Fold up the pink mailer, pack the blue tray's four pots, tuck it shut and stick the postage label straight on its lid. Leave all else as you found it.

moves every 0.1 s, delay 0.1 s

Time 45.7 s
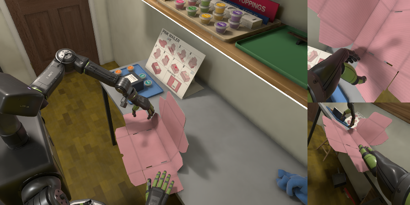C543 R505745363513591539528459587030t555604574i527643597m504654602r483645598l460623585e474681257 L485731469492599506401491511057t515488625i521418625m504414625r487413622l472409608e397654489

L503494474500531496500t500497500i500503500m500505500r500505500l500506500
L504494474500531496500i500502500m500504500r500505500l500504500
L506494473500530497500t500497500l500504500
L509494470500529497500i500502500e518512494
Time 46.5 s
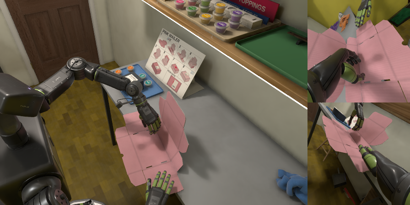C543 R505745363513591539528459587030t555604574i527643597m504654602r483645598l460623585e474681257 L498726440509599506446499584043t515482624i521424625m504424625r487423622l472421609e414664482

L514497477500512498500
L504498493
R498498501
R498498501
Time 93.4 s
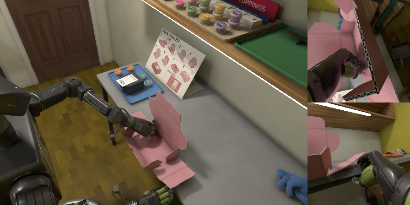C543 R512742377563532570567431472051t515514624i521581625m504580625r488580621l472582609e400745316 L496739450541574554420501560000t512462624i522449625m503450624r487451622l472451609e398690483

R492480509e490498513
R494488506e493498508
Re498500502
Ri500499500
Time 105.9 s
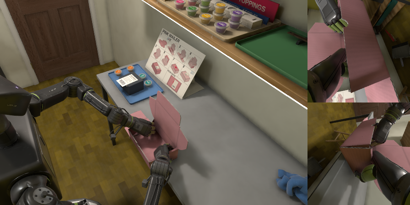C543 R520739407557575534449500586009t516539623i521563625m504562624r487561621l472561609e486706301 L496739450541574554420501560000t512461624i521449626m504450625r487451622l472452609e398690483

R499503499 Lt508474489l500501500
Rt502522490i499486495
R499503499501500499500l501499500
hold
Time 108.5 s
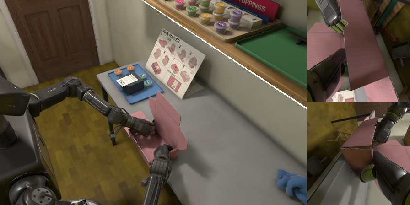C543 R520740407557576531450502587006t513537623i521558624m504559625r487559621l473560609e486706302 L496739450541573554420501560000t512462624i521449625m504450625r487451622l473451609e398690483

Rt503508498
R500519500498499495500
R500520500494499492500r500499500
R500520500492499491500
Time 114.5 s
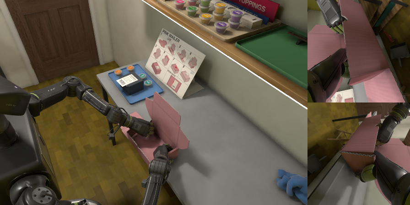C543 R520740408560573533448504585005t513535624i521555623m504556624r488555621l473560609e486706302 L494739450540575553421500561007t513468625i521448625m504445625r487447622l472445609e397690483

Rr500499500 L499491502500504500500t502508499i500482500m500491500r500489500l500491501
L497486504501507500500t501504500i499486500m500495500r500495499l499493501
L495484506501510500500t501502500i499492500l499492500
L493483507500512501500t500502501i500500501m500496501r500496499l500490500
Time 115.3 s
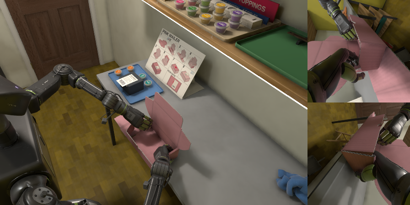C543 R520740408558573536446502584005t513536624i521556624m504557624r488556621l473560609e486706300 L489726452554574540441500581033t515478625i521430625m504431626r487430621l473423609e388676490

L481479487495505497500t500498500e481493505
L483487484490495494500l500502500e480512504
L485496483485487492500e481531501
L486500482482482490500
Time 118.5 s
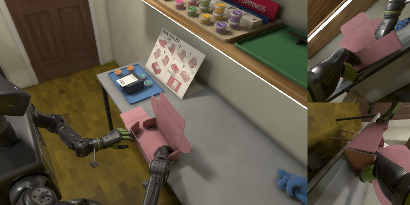C543 R521740406564571530447512584006t514535624i521556624m504557624r488554621l473560609e487705302 L471734426568567528438574474030t515476624i521431625m504431625r487430621l473428609e369734460

R499518500496499491500 Lm500496502
R499518500498500492500
hold
hold
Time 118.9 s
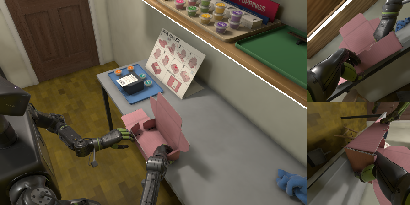C543 R521740406567569527447519583006t515535624i521556624m504557624r488554621l473560609e487705303 L471734427568567528438574474030t515476624i521431625m504431626r487430621l473428609e369734460

R500519499505499497500
R500519498508499499500 Lm500496500
R501519498509499500500t502515495i500498500
R501520498510499501500
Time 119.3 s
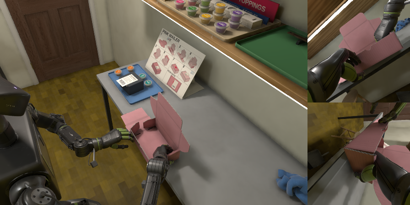C543 R521740406565570531447512584007t514534624i520556623m504557624r488554621l473560609e486705302 L471733426569567528438574475031t515476624i521431625m504429626r487430621l473428609e369734460

R501520498510498501500 Lm500498500
R501520499510498500500 Lm500499500
R500521499510498500500
R500521499509499500500 Lm499500500
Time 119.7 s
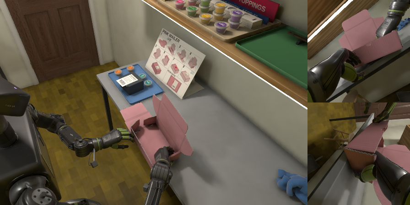C543 R521740406559570539447498585007t514534624i520556624m504557624r488554621l473560609e485706298 L471733426569567528438574475031t515476624i521431625m504429625r487430621l473428609e370733460

R500521500507499499500
Lm500501500
hold
hold
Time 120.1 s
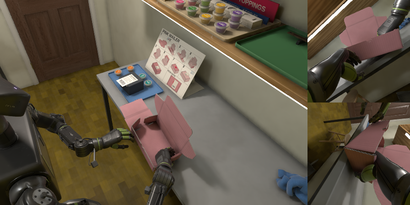C543 R522740405556570544446491584006t514535624i520556624m504557624r488554621l473560609e484706296 L471733426568567528438574475031t515476624i521431625m504430625r487430621l473428609e370733460

R497521503498500493500 Lm500501500
R497521503495500491500
R497521503494500491500
R498522503493500491500
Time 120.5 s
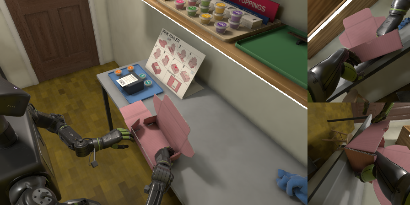C543 R522740406559570540446498584006t515535624i520557624m504557624r488554621l473560609e485705297 L471733426568567528438574475030t515476624i521431625m504432625r487430621l473428609e370733460

R498522503493500490500
R498522502493501490500 Lm500498501
R498523501493501490500 Lm500497501
R499523501494500490500
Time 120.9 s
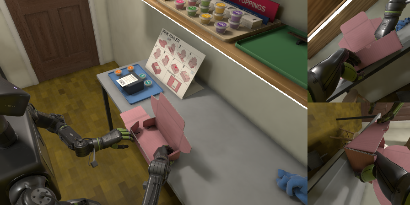C543 R521740406564570531446512583006t515535624i520556624m504557624r488554621l473560609e487705301 L471733427568567528438574474029t515476624i521431625m504433625r487430621l473428609e369733460

R499522500497500492500
R500522499 Lm500496501
hold
Lm500495501
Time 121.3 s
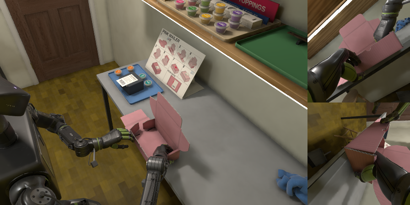C543 R521740407566570527447518583006t515535624i520556624m504557624r488554621l473560609e487705303 L471733427568567528438574474029t515476624i521431625m504432625r487430621l473428609e369734460

Rt502517494i500496499
R501519499503499494500t503526490i500492497m500497499r500499500l500499500 L503500501m500495501
R503517500505499494500t504529487i500490496m500496498 L504500502
R504514501506499494500 L505501503
R505511501506499494500r500501500l500499500 L505502503
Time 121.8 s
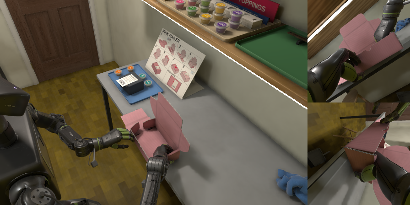C543 R521740406567569529447516583004t516536624i521556624m504554623r488553621l473559609e487705303 L471733427569567528438574475030t515476624i521431625m504431625r487430621l473428609e370733460

R505509502507498494500 L505502503
R506507503507498494500l500499500 L505502504
R505507502507498495500m500499500r500499500l500499500 L506502504
R503508501506497496500 L505502503
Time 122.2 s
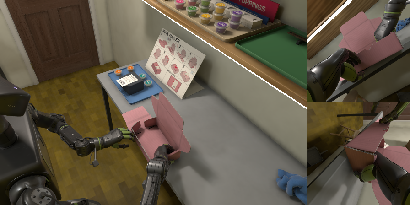C543 R523739407568566531448513584004t517536624i521556624m504554622r488554621l473558609e486705302 L473733427569567528438574475031t515476624i521431625m504429626r487430621l473428609e370733460

R502508501505497497500l500499500 L504502503m500498500
R501508502505498497500r500501500
R501508502504498497500l500499500 L503502503m500499500
hold
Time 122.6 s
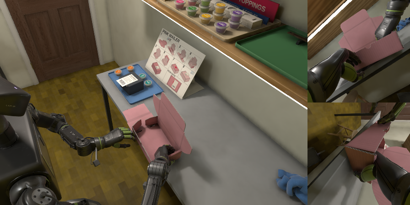C543 R523739407567566533448510585004t517536624i521556624m504554623r488553621l473557609e486706300 L473733428569567528438574475030t515476624i521431625m504430625r487430621l473428609e371733460

Rr500499500l500499500
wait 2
R501511502504498497500r500501500 Lm499499501
R501515502
R501518502504497498500
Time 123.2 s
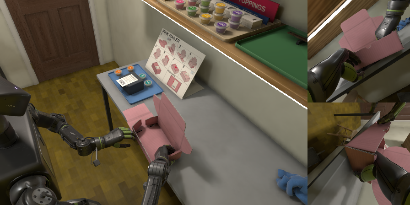C543 R523739407567566534448509585004t518536624i521556624m504554623r488553621l473556609e486706300 L474733428569567528438574475030t515476624i521431625m504431625r487430621l473428609e371733460

R501520502504497498500r500499500
R501521502
hold
Rr500501500
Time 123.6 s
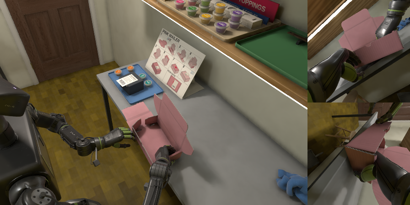C543 R523739407565567536447506585004t517536624i521556624m504554623r488553621l473556609e486705300 L473733428569567528438574475030t515476624i521431625m504431625r487430621l473428609e371733460

hold
R500520502503499494500t501525490i499491497l500501500
R500520502502499494500t500520492i500494497m500501500
R500520502501499494500t500517494i500495498m500502501 Lm500498500
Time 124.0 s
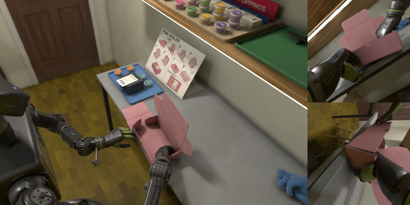C543 R523739407564568536447506585004t517536624i521557624m504554623r488554621l473557609e486705300 L473733428569567528438574475030t515476624i521431625m504431625r487430621l473428609e371733460

R500521502501499494500t500514495i500497499m500502501
R500521502500499494500t499512496m500502501
R500521503497500492500t499511497i500498500 Lm501497501
R500521503494500491500t499510497
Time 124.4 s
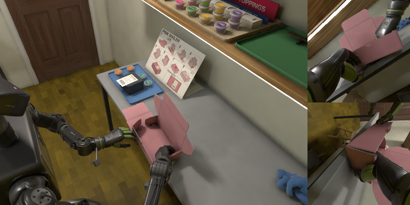C543 R523740407564569534446508584006t517536624i521558624m504556624r488554621l473557609e487705301 L474733428569567528438574475030t515476624i521431625m504431625r487430621l473428609e371733460

R500522503492500490500t499509497m500501500
R500522502493501490500i500499499 Lm500497501
R500521501496501492500t499509498r500501500
R501521499500500493500i500499500m500501501
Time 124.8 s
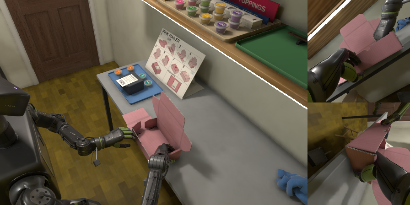C543 R523740408567569526447521582007t516535624i521557624m504558624r488554621l473557609e488704306 L473733428568567528438574474030t515476624i521431625m505431625r487430621l473428609e371733460

R502520499t500509497
Rt500509497i500499500 Lm499496500
Rt500512496i500498499m500499499
R501519498502501493500t501521493i500494498m500497499r500499500
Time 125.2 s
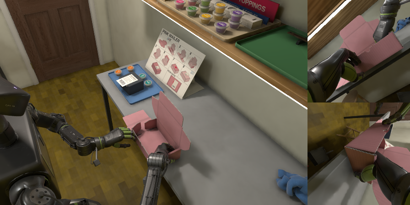C543 R523740408568569524447523582008t516535624i521557624m504559625r488555621l473557609e488704307 L473733428568567528438574474030t515476624i521431625m504431625r487430621l473428609e371733460

R500517498501501493500t502529488i499489496m500495498r500498499l500499500
R499516498501501494500t502528487 L501500500
R498514498501501494500r500498499 Lm500496501
Ri500488495r500499500
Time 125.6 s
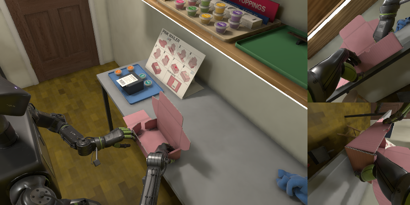C543 R523740407569569522449525582004t516537624i520558624m504555623r488553620l473556609e488704307 L474733428568567528438574474030t515476624i521431625m504431625r487430621l473428609e371733460

R498514499
L500500500m500497502
L499499499t500506500i500494500m501490501r500494500l500494500
L495492497t500518500i500482500m501477500r500483500l500483500e501498502
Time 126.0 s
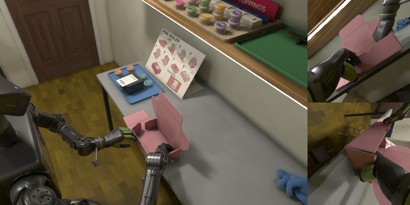C543 R523740407570569521450525583004t516538623i520558624m504556623r488553620l473556609e488704307 L473733428568567528438574474030t515476624i521431625m504430625r487430621l473428609e370733460

L492483495500501502500t500529500i500472500m501465498r500473500l499474496e504497503
L498475496498504507500t500527499i500472499m501458495r500471500l500479494e514492508
L508471498495508514500t500517498m500473496l500486494e528484515
R499515499501500495500 L516469500494512518500t500509498i500493498m499497500e539476519
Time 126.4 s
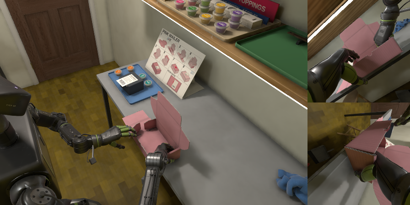C543 R523740407570568522450525583004t515538623i520558624m504556624r488553620l473556609e488704306 L472725426565573524432569475096t515506624i521398625m505387623r487398622l472400605e377729463

L520471501494513520500m499509503e544469519
L524476501495514522500m499509503
L527482503497514522500
R499515498 L531489504497513522500m500502500
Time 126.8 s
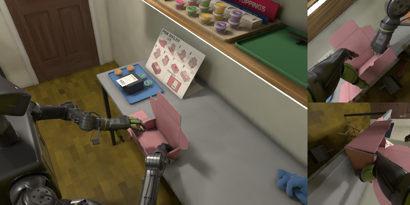C543 R523740407570568522450525583004t515538623i520558624m504556624r488553620l473556609e488705306 L480714426542590508411543487096t515513623i521398626m504392625r487394622l473397603e396715470

L533494505498513522500
L535497506498513521500
L533498505498512519500
L520499502498508512500
